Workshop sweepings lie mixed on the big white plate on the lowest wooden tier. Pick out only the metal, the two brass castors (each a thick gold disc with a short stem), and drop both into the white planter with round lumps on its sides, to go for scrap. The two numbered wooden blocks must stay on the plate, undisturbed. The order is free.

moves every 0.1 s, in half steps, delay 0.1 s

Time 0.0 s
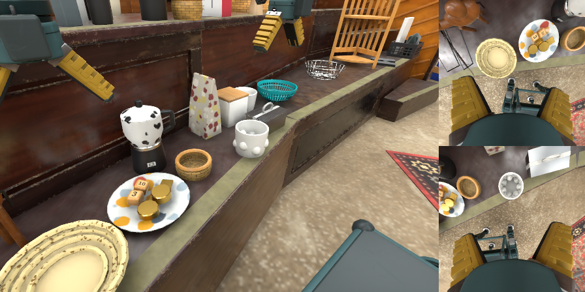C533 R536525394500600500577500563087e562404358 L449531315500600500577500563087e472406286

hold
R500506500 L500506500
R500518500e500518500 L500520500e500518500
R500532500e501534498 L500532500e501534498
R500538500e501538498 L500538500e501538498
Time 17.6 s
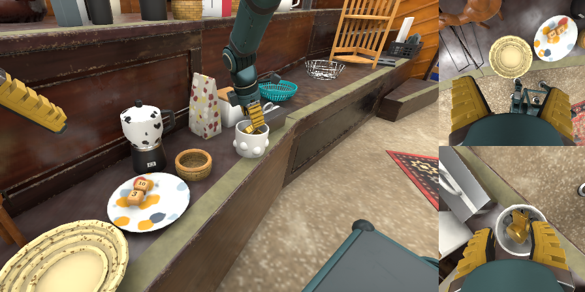C533 R528578410529595514528506404055e532476342 L440535301500600500577500563087e465410275

R502446496500500500532
R509424484e468422479
R518418469e463410469
R527422453
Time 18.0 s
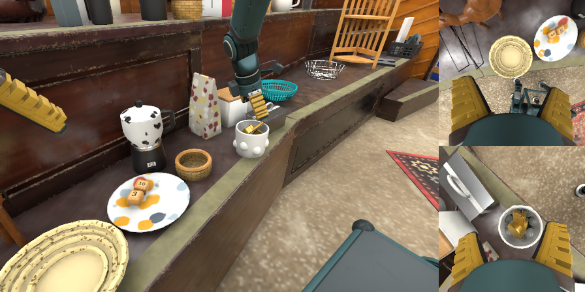C533 R529566408528595515528507404087e526461338 L440535301500600500577500563087e465410275

R533432445
R532442446
R526456455
R516474472
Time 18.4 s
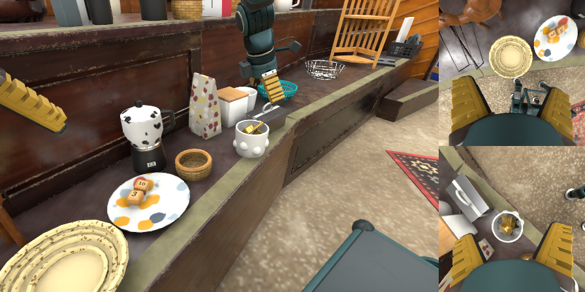C533 R535552397528595515528507404087e522443331 L440535301500600500577500563087e465410275

hold
hold
hold
hold
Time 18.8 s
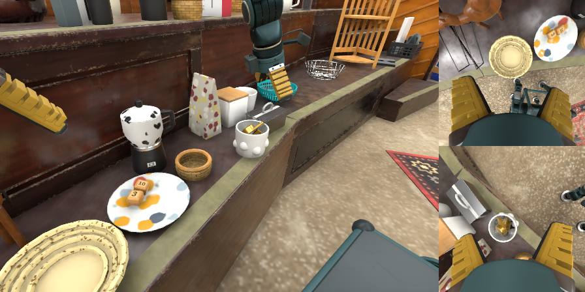C533 R537550395528595514528506404087e522442331 L440535301500600500577500563087e465410275

hold
hold
hold
hold
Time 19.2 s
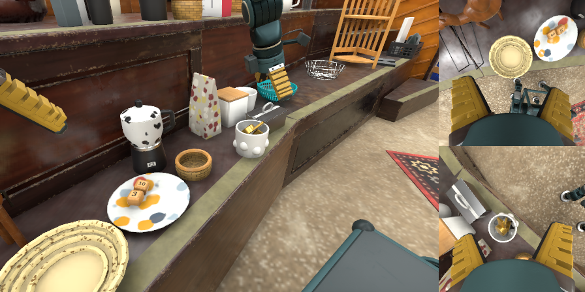C533 R537550395529595514528506404087e522442331 L440535301500600500577500563087e465410275

hold
hold
hold
hold
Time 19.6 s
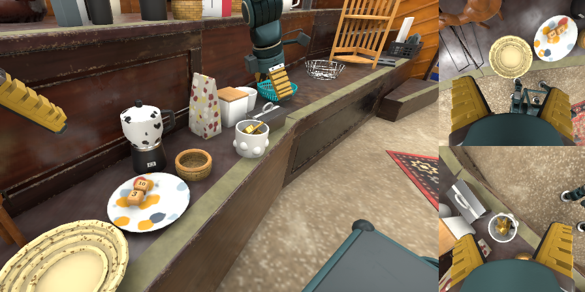C533 R537550395529595514528506404087e522442331 L440535301500600500577500563087e465410275

done
